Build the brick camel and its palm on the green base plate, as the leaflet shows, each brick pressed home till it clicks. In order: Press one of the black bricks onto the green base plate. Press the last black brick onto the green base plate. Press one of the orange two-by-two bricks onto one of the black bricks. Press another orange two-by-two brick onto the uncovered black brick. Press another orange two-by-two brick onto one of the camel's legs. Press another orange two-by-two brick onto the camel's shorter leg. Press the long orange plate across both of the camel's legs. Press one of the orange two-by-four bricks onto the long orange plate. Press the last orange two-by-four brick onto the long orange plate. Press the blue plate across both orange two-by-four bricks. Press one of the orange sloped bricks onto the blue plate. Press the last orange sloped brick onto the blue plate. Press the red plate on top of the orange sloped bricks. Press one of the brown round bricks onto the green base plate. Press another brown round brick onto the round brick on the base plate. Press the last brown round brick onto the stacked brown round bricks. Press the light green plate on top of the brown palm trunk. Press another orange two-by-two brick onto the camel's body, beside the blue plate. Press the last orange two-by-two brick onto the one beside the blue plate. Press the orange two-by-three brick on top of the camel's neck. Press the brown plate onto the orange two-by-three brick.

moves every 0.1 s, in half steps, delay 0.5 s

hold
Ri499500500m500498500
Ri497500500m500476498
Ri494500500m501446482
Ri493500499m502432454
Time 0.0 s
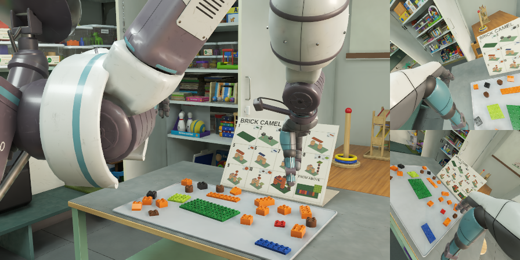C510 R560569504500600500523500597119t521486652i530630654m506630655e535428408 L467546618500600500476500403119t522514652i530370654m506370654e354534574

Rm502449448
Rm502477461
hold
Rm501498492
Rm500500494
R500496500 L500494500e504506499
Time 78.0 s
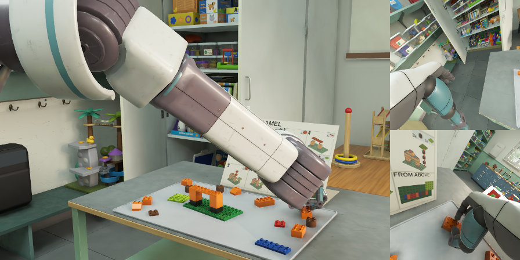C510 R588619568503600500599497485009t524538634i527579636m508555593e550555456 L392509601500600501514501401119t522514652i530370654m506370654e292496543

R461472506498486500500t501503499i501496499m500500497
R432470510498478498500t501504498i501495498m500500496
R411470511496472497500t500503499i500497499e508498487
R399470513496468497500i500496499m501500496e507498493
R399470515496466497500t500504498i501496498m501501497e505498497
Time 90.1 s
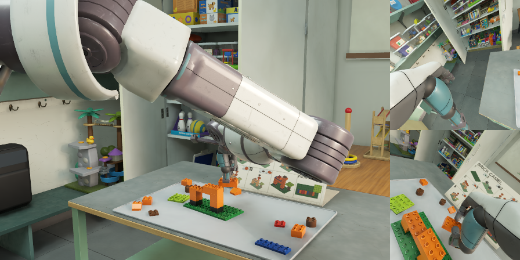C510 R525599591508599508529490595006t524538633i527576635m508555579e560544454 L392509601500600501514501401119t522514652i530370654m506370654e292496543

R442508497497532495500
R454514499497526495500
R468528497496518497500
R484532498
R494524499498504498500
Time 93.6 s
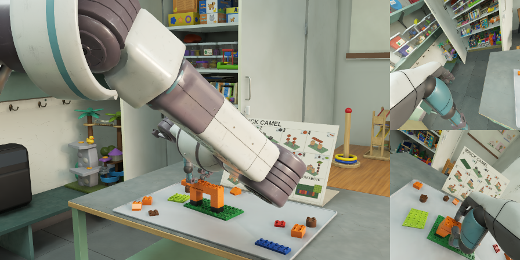C510 R502601588503600504570496571007t524538633i527576635m508555580e541559467 L392509601500600501514501401119t522514652i530370654m506370654e292496543

R500542500i501493498
R500548500
R500548500
Re498506498
hold
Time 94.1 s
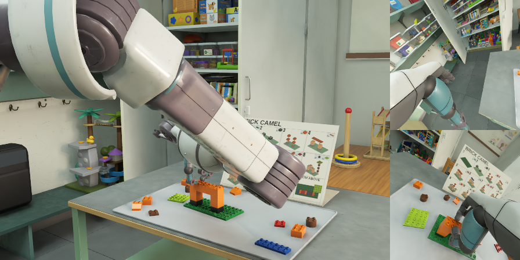C510 R502602588501600504570496571007t524538632i527576634m508556579e541560467 L392509601500600501514501401119t522514652i530370654m506370654e292496543

hold
R500522500t501506500i501494500
R500502500t500502500i500498500
R500494500t500499500i500500499
R500490500i500501499
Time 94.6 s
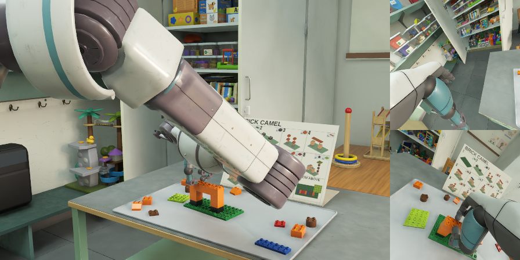C510 R502602588501600504570496571008t524538631i527577633m508556579e541560467 L391509600500600501514501401119t522514652i530370654m506370654e292497543

R505482495502500498500t500498500i500501500
R511478483504500501500t500499499
R524486463t500499500i499502501m500499506
R537496445t500499501i499503501m500500507e543484446
R548502426t500499502i499503502m500500507e554478427
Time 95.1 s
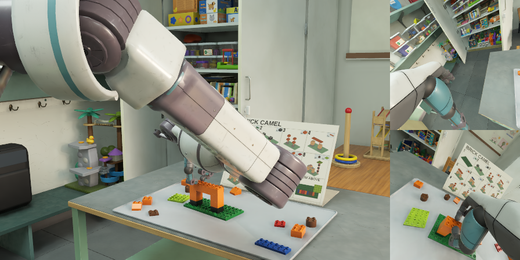C510 R502602588501600502570498571008t524538632i527576633m508556579e541560467 L392509602500600500514500401119t522514652i530370654m506370654e292497543

R554504413500498500500m500500507e558472414
R557510407i500501501m500499506e557468405
R557518407498498500500m500499506
R556528409
R556532411498498500500
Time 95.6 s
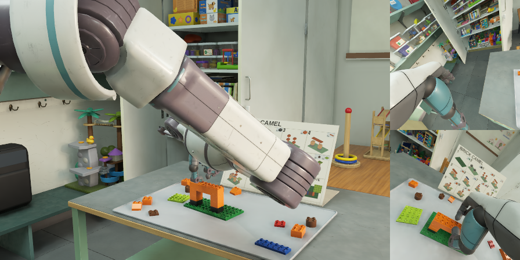C510 R507598580501600505570496571011t524536632i526579634m508556584e547557461 L392509601500600501514501401119t522514652i530370654m506370654e292496543

R556534411
R556534411498498500500e542438413
R556534411
R556534413
R556534413498498500500
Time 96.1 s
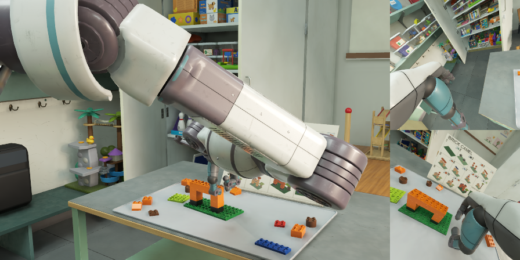C510 R521602557501600504569496572012t524536633i526581635m508555592e561549437 L392509601500600501514501401119t522514652i530370654m506370654e292496543

R556534411
R556532411
R553532415500498500500
R545534430
R534534447
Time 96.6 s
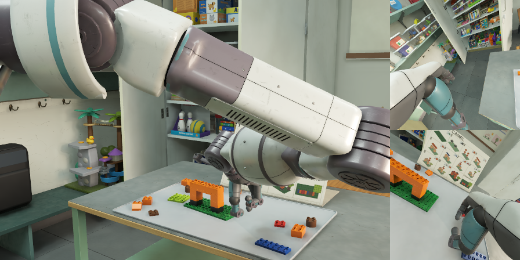C510 R536611535502600504568496573012t524536633i526581635m508555593e571534415 L392509601500600501514501401119t522514652i530370654m506370654e292496543

R519532468
R508526487
R501516496
hold
hold
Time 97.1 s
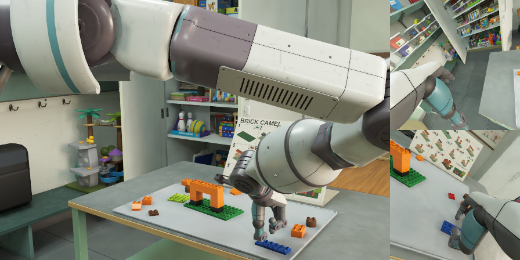C510 R550620513502600503567496574012t524536633i526581635m508555593e577512400 L392509601500600501514501401119t522514652i530370654m506370654e292496543

R500502500
Rt500501501i500498500
Rt500504501i500495500
Ri500498500
Ri500500499
Rt500499499i500498499
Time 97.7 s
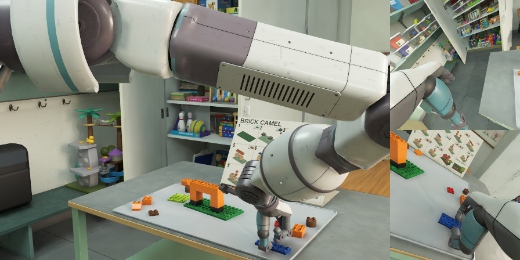C510 R551623511502600503567497574011t524536633i526581635m508555593e577512399 L392509601500600501514501401119t522514652i530370654m506370654e292496543

Rt501501498i501495498m500500498
Rt501501499m500499496
R500494502t501503499i501495499
R497486506t500504499m500500496
R489476517t500504499i500496499m500500496
R479472531502500500500t500503499i500498499m500500496
R466466553m500500496e494534523
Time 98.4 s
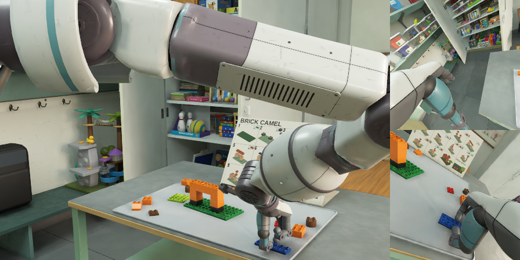C510 R551623511502600503567497574008t524538632i526577635m508555591e577513399 L392509601500600501514501401119t522514652i530370654m506370654e292496543

R455464572504500501500m500500496
R449460583m500501497
R447464581504500501500
R447460583
R447460581504500499500
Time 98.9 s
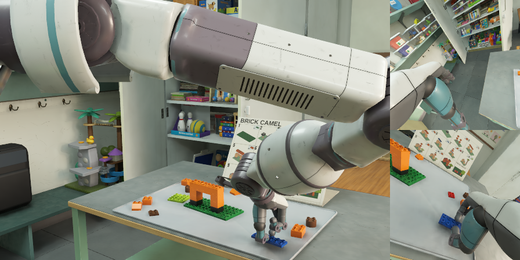C510 R548619516501600504567496574006t524538633i526576635m508554585e577513400 L392509601500600501514501401119t522514652i530370654m506370654e292496543

R447460583504500499500
R447462583506500501500e471560572
R447464583e470554578
R447466583504500499500e465550582
R447470585506500499500e459550585
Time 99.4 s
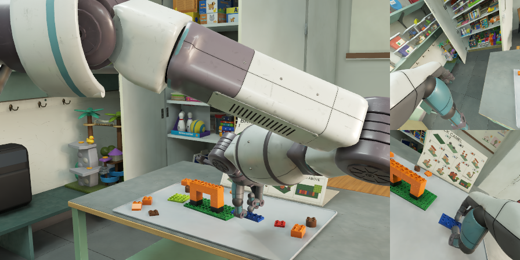C510 R533607539501600507567494574007t524539633i526576635m508555582e571534414 L392509601500600501514501401119t522514652i530370654m506370654e292496543

R444480587e455548584
R442490586504500501500e451546586
R444488587506500499500e451538586
R452492576i500497499
R460496561504500501500t500503499i501496499
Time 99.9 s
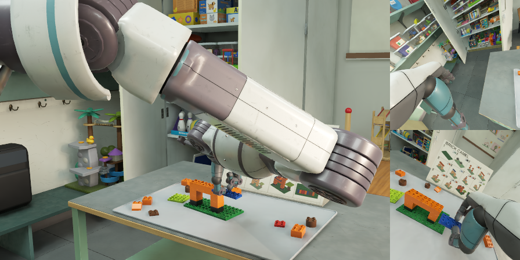C510 R520598560501599511567490574007t524539633i526576635m508555582e562548434 L392509601500600501514501401119t522514652i530370654m506370654e292496543

R473502544m500500499
R482512528
R490512511502500500500
R497504504
Rm500500501
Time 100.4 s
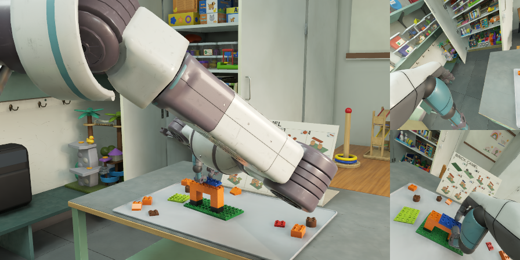C510 R508595579502599514567489573007t524539633i526576635m508555582e552556451 L392509601500600500514500401119t522514652i530370654m506370654e292497543

hold
R500502500
R500504500502500498500
R500508502503500496500
R500508500
R500506502
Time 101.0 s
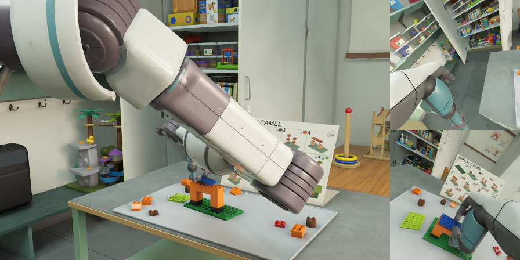C510 R504597584501599516567488573007t524538633i527576635m509555581e547559457 L392509601500600501514501401119t522514652i530370654m506370654e292497543

hold
R499502504
R501500506
R501500506
R501502504
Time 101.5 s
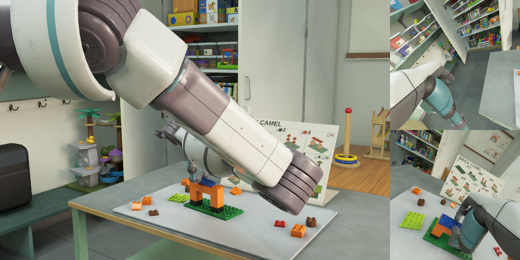C510 R504598584503599517567486573007t524538633i527576635m509555582e547559457 L392509601500600501514501401119t522514652i530370654m506370654e292497543

R500504502500502500500
R500504500
R500502500500504500500
R502502500500506500500
R502502500500508500500
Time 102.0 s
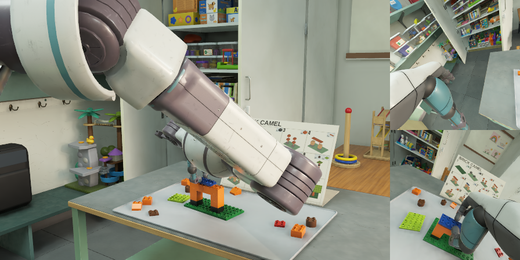C510 R504598586503599517567486573007t524538633i527576636m509555582e546559458 L392509601500600501514501401119t522514652i530370654m506370654e292497543

R500502502500508500500
R500502502500506500500
R500502502500504500500
Ri500496498
Rt502504499m500500499
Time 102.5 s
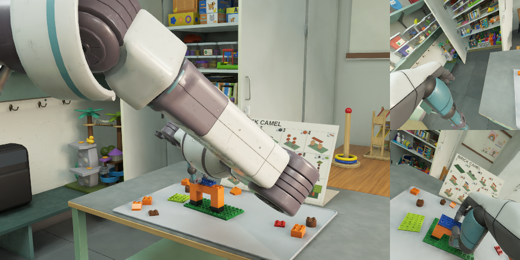C510 R505599586503599517570486570007t524538633i527576636m509555582e545560458 L392509601500600501514501401119t522514652i530370654m506370654e292497543

Ri501495497m500501498
Rt502506499i501494497
R502502500494498501500t502506498i501493496m500501498
R502502502487498504500t502507498
R502504502484498502500i501493497e501486522
R500504502486498500500
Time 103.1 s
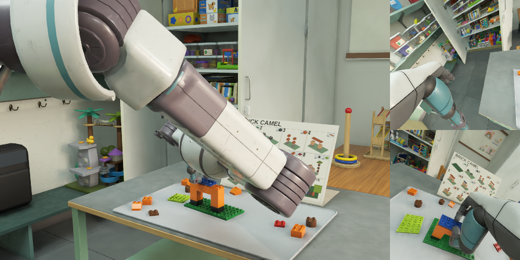C510 R504599586504599517572486568006t523538633i526576635m508555582e544561459 L392509601500600501514501401119t522514652i530370654m506370654e292497543

R500508502490496497500
R500514502492498497500
R500520500
R500526500
R500534500
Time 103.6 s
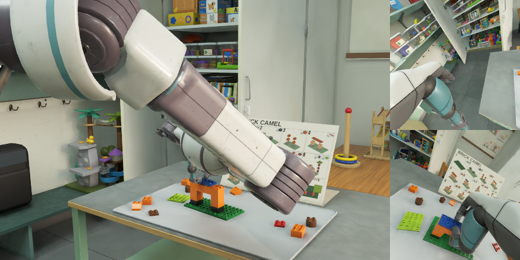C510 R505599586502599510571492569007t524538633i526576635m509556579e544560462 L392509601500600501514501401119t522514652i530370654m506370654e292496543

R500542500
R500548500
R500550500
R500552500
hold
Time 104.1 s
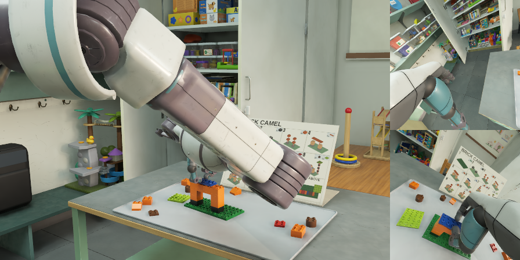C510 R505599586504600505570494571007t524538632i526576634m509556579e543559464 L392509601500600501514501401119t522514652i530370654m506370654e292496543

hold
hold
R500524500t501505501i501494500
R500500500t500502500i500498500
R500494500t500499500i500499500e506492503
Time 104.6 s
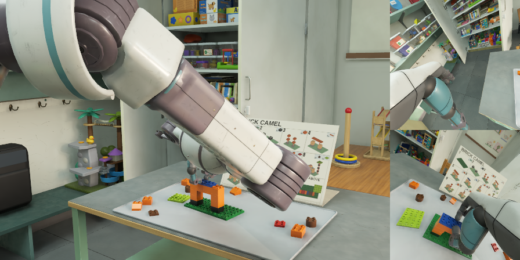C510 R505601586504600506571493570008t524539630i527577633m509556579e543560464 L391509600500600501514501401119t522514652i530370654m506370654e292496543

R500490502i500500499
R496478499502502500500t500499499
R488472498504506501500
R467480501502514500500t500499501i500502501m500499505
R445492504500522500500t500498502i499503502m500498509
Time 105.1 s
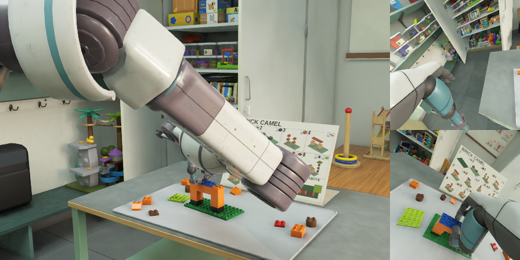C510 R505600586504600505570494571007t524539631i527578634m509556579e543560464 L392510601500600500514500401119t522514652i530370654m506370654e292497543

R424500505498528500500m500498509e435528555
R414506505498534500500t500498502m500499508e422530561
R408514504498536500500i500501501m500500505
R411522503498536500500m500500504
R431524502498528500500
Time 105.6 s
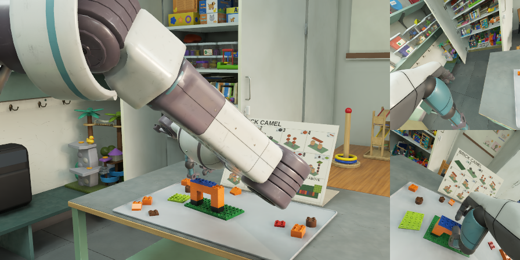C510 R502596586504600506574493567009t524538630i527578633m509556580e542560466 L392508601500600501514501401119t522514652i530370654m506370654e292496543

R453522501498518500500
R467520501498512500500e470502522
R467518501500512500500e497476534
R465514505500512500500e531432559
R459518504500516502500e542398581
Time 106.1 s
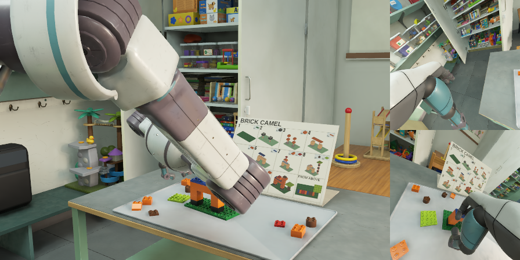C510 R480598587504600504591495541011t524535633i526581635m509554592e518569482 L392509601500600501514501401119t522514652i530370654m506370654e292496543

R443528505498524502500e516386597
R424538505497530504500e474402601
R412542505497534504500e441428592
R417544502497534504500e426456574
R431542502498528502500e428480550
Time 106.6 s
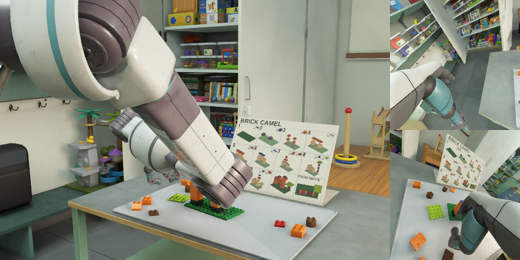C510 R471602587505600504595494532012t524535633i526581635m508554593e516564489 L392509601500600501514501401119t522514652i530370654m506370654e292496543

R453540501498520502500e442504525
R476538498
R492526499
R500512500500500502500
hold
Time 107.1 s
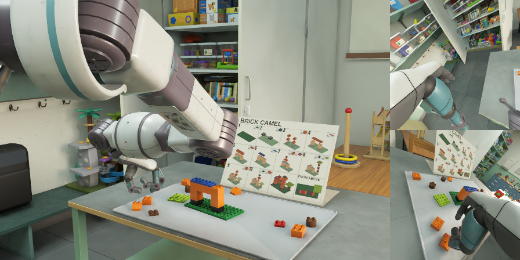C510 R452612588504600502600496503012t524535633i526581635m508554593e506543514 L392509601500600501514501401119t522514652i530370654m506370654e292496543

hold
R498504500
R500506500
R500506500
hold
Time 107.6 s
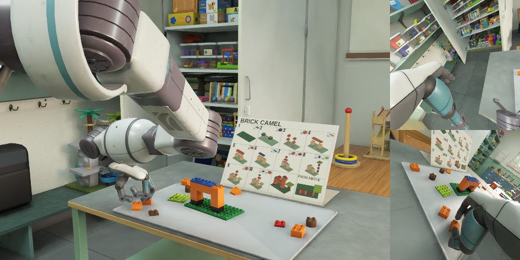C510 R447619588504600501600496497012t524535633i526581635m508554593e501545514 L392509601500600501514501401119t522514652i530370654m506370654e292496543

hold
hold
Rt500504500i500496500
Rt500505500i500495500
hold
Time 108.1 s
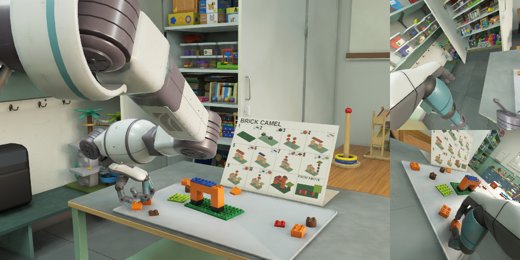C510 R447619588503600501600497497011t524535633i526581635m508554593e501545514 L392509601500600501514501401119t522514652i530370654m506370654e292496543

Rt500499500i500500499
Rt500501499i500498499m500500498
Rm500500496
R502496500t500502499i500497499
R504488501500498500500t501503499m500500496
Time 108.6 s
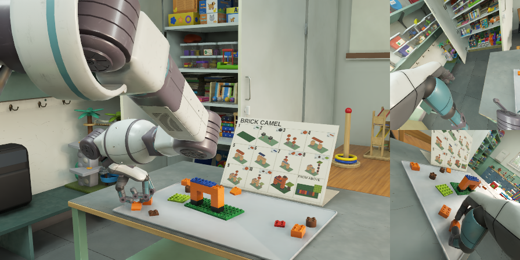C510 R447619588503600501600497497007t524538633i526578635m509554593e501545514 L392509601500600501514501401119t522514652i530370654m506370654e292496543

R514478500500494500500i501497499m500500497
R527470498498488500500t501504499i501496499m500500497
R549464497498480498500m500500497e558466493
R569458496498472498500t500506498i500495498m500500497e581454486
R583452497497468495500i500494498m500500497e594446478
R588452493497466495500t501507497i501494497m500501497e597446472
R588452493497464495500i501493497m500501497e596444466
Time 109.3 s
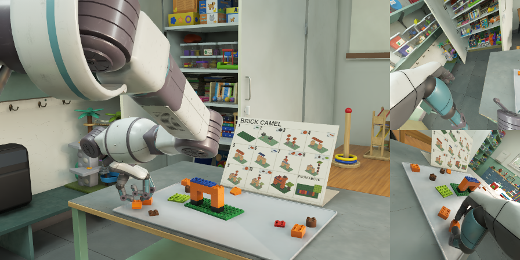C510 R449616588503600501600497500007t524538633i526577635m509554587e505543514 L392509601500600501514501401119t522514652i530370654m506370654e292496543

R588452495497464495500e593442460
R588452495497464495500t501508497m500501497e590442455
R588452495499466496500e587442448
R588458493499466496500e584446442
R588462495501466496500e580448437
